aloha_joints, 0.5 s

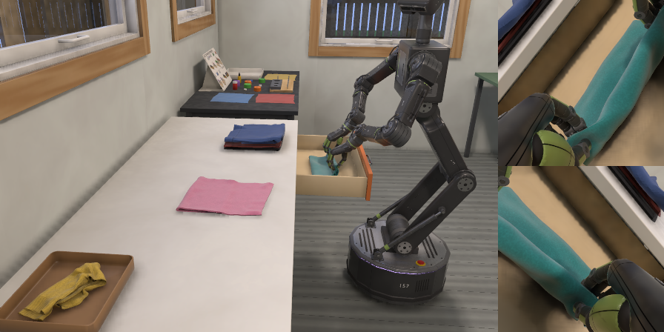R joints 42 37 -98 107 -4 -64 84, 374 -97 709, 6 -5 -100, 96 26 5, 4, tips 16 54 121, 20 74 125, 4 72 124, -13 71 122, -27 73 109. L joints 28 41 -81 110 -5 -62 71, 363 116 712, 5 6 -100, -96 26 -3, 1, tips 19 -48 119, 22 -65 126, 5 -63 125, -13 -57 121, -28 -59 109. Torso joints 454. Base. Camera 499 2149 1534, 13 -92 -38, -99 -14 0
[0.486, 0.707, -1.417, 1.920, -0.085, -1.089, 1.232, 0.01, 0.019, -0.048, 0.119, 0.022, -0.065, 0.126, 0.005, -0.063, 0.125, -0.013, -0.057, 0.121, -0.028, -0.059, 0.109, 0.732, 0.647, -1.711, 1.872, -0.062, -1.111, 1.464, 0.04, 0.016, 0.054, 0.121, 0.020, 0.074, 0.125, 0.004, 0.072, 0.124, -0.013, 0.071, 0.122, -0.027, 0.073, 0.109, 0.454, 0.000, 0.000, 0.000]

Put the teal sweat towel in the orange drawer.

[0.467, 0.703, -1.421, 1.903, -0.094, -1.077, 1.239, 0.00, 0.019, -0.068, 0.109, 0.021, -0.044, 0.118, 0.004, -0.053, 0.121, -0.013, -0.057, 0.122, -0.028, -0.059, 0.109, 0.713, 0.637, -1.715, 1.853, -0.061, -1.109, 1.464, 0.00, 0.020, 0.078, 0.105, 0.020, 0.057, 0.121, 0.004, 0.065, 0.122, -0.013, 0.072, 0.122, -0.027, 0.073, 0.109, 0.454, 0.000, 0.000, 0.000]
